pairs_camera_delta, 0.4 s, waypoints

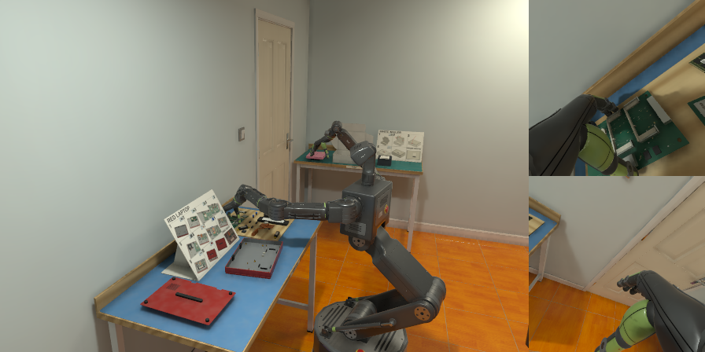R 360 -133 2396, 1 96 28, -81 -16 56, 96, tips 15 -12 123, 21 106 124, 4 106 125, -13 107 122, -28 104 102. L -192 256 2100, 1 96 28, 93 9 -34, 92, tips 15 7 124, 24 -99 125, 6 -100 125, -10 -40 63, -21 -39 57. Base. Camera 877, 0 -96 -29

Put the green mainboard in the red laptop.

R: position x=+0 y=+0 z=+0 rotation rx=+0.1 ry=+0.0 rz=+0.0 | L: position x=+0 y=-4 z=-1 grip=-15 thumb thumb_x=+0 thumb_y=-23 thumb_z=+3 index index_x=-1 index_y=+12 index_z=+2 middle middle_x=+0 middle_y=+12 middle_z=+0 ring ring_x=+0 ring_y=+0 ring_z=-5 little little_x=+0 little_y=+0 little_z=-4 | base forward=+0 left=+0 turn_left=+0.0
